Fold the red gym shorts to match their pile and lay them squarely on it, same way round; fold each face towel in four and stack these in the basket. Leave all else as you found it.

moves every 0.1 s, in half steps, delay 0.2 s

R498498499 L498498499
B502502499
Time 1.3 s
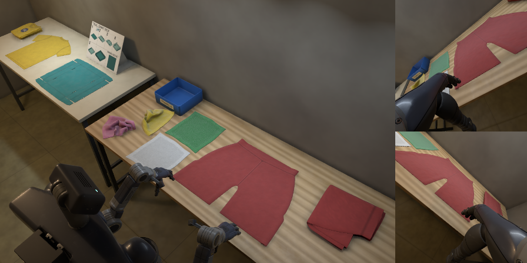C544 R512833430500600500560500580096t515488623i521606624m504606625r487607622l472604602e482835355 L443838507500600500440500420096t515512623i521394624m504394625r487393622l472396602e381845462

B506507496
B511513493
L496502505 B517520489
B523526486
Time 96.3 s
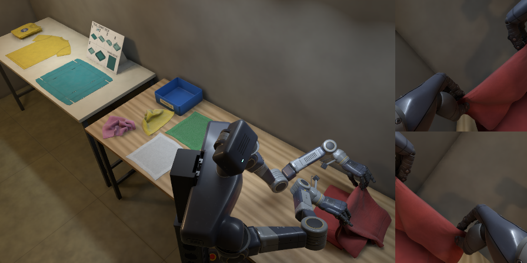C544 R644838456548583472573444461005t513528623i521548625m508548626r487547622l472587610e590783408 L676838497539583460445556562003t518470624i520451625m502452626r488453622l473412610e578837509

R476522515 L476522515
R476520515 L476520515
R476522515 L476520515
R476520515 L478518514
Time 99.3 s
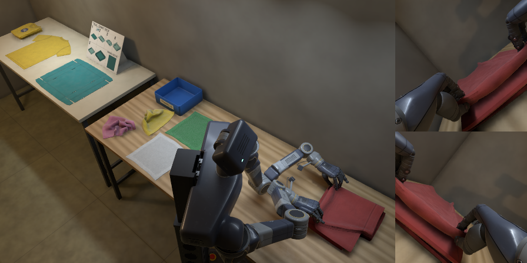C544 R625859471550581471572442462005t513528623i521548625m508548626r487547622l472587610e581798426 L657858512540582459445558561003t518470624i520451625m502452626r488453622l473412610e560846514

R489502504499502497500 L489502504
R486504507499500497500 L488504508499500497500
R485504509 L485504509497500497500
R485504509499500497500 L484504511
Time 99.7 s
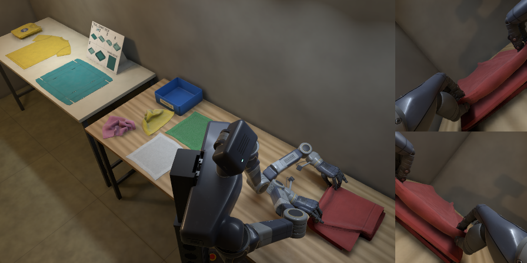C544 R624859472551581470571441462005t513528623i521548625m508548626r487547622l472587610e580799428 L656859513542581458446559560003t518470624i520451625m502452626r488453622l473412610e558846514

R486504507499500497500 L487502510
R487504505 L489502506498500499500
R489502504498500499500 L492502503
Re497494507
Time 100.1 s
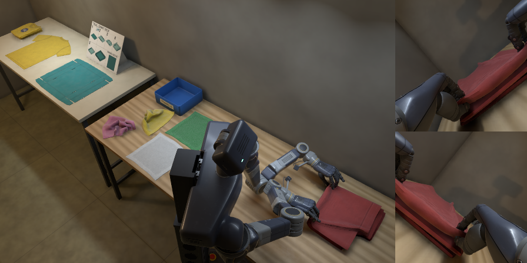C544 R621860473552579469570439462005t513528623i521548625m508548626r487547622l472587610e578801431 L653860515543580457447561559003t518470624i520451625m502452626r488453622l473412610e557847513

hold
hold
hold
hold
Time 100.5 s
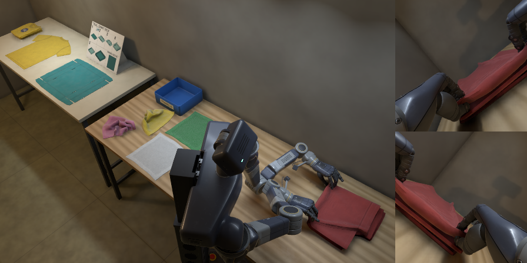C544 R621861474553579468570439463005t513528623i521548625m508548626r487547622l472587610e577800432 L653861515543579456447561559003t518470624i520451625m502452626r488453622l473412610e557847513

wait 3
Rt505528490
Rt504520494i500494497m496497497r499507501l500498500 Lt499481494i500508496m502502497r499493501l499501500
Rt503505499i500510501m496512499r498515501l501491501 Lt497496499i501489502m501488500r498484501l501512501
Rt502496501i500521500m498520500r499522501l501486500 Lt497505501i501481501m501481500r499481501l502514500
Rt502493502i499520500m499515499r500517499l502489498 Lt496508501i500482500m501485499r499484500l501510498
Rt501491502i499516499m499513499r501509499l501494497 Lt497510501i500484499m502486499r500491499
Rt501496501i500506500m499505499r501504499l499501498 Lt499504500i500494499m501494499r501496499
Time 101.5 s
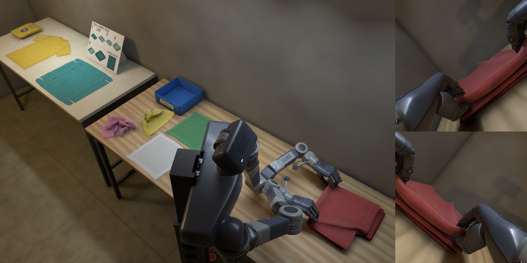C544 R620861474552579468570439463019t514529623i521561625m505563626r486564623l473575612e577800432 L653861515543579456447561559017t516471624i521438626m503438626r487437622l473426612e557847514

Rt500499500i501500500m500502500l499501500 Lt499502500i500499500m500497500r501497499l499500500
Ri501498500 Lr501498500
hold
Rt500501500
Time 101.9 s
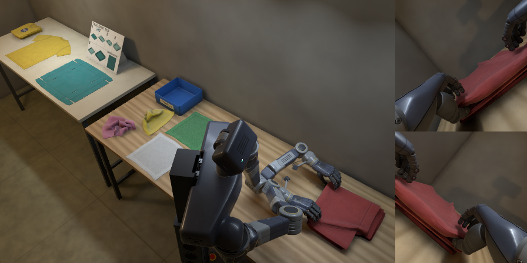C544 R620861474552579469570439463032t515523625i521570625m504570625r487571622l473572609e577800432 L653860515543579456447561559032t515477624i521430626m504430625r488429622l472428609e557847514

R498496499 L496496498
Lt501500500
L498498499t501499500
hold
Lt500499500
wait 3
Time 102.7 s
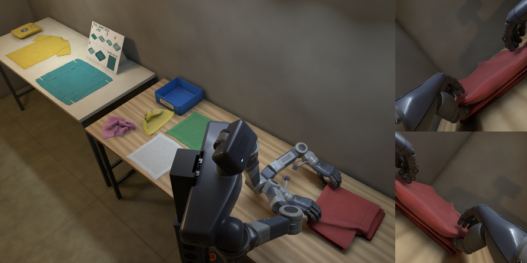C544 R620860474552579468570439463032t515524625i521570625m504570625r487571622l473572609e577800432 L653860515543579456447561559031t515477624i521430626m504430625r488429622l472428609e557847513

Le496500509
Le490498517
L498496499501500498500e488498521
Le488496523
Le487496525
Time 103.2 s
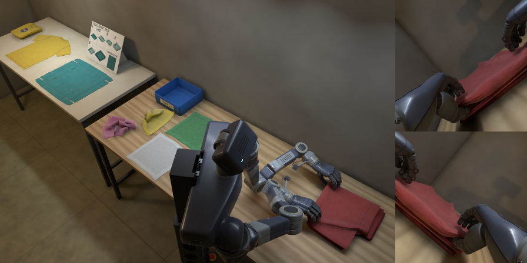C544 R620860474552579468570439463032t515524625i521570625m504570625r487571622l473572609e577800432 L652860515543579457447561559031t515477624i521430626m504430625r488429622l472428609e555846516

Le487496525
Le488494527
R499498497 Le488494527
Le488492527
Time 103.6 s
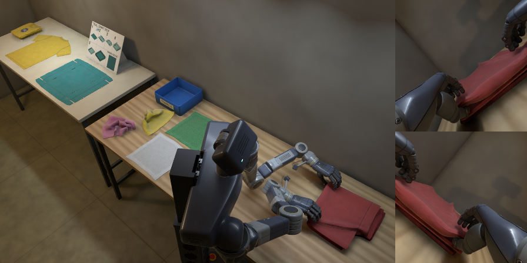C544 R620860474552579468570439463032t515524625i521570625m504570625r487571622l473572609e577800432 L653860515543579457447561559031t515477624i521430626m504430625r488429622l472428609e552845522

R493498501 L493498501
R489498506 L489498506
R484496511 L483496508
R482494512 L480492511
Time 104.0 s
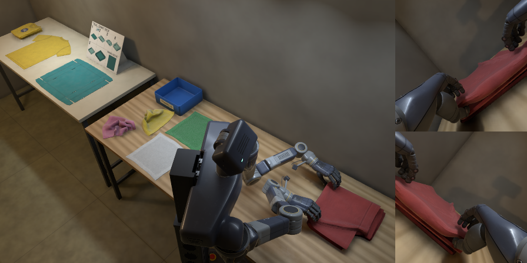C544 R619860475552579468570439463031t515524625i521570625m504570625r487571622l473572609e577800432 L651860516543579457447561559031t515477624i521430626m504430625r488429622l472428609e549845525

R479490513 L478490514
R476488514 L477488516
R475484517502500501500 L475484517501500503500
R472482518503500503500 L473480516503500503500
